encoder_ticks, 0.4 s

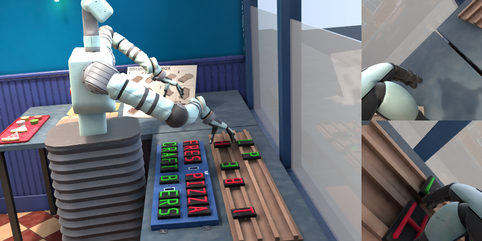R joints 58 16 -68 77 46 -92 110, 527 -1 37, 0 0 -100, 99 -15 0, 81, tips 13 -9 104, 17 88 104, 3 88 106. L joints 31 109 -59 126 52 -33 75, 377 421 157, 1 0 -100, -100 0 -1, 81, tips 13 9 104, 18 -87 105, 3 -89 105. Torso joints 308. Base. Camera 96 -1841 743, 13 94 -30, 98 -16 -8
2707,2234,1280,2919,2576,999,3300,81,13,-9,104,17,88,104,3,88,106,2404,3283,1376,3483,2644,1675,2897,81,13,9,104,18,-87,105,3,-89,105,308,0,0,2048

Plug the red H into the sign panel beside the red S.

2703,2230,1276,2908,2567,1012,3297,81,13,-7,104,17,84,105,3,86,106,2404,3283,1376,3483,2644,1675,2897,81,13,9,104,18,-88,105,4,-89,105,308,0,0,2048
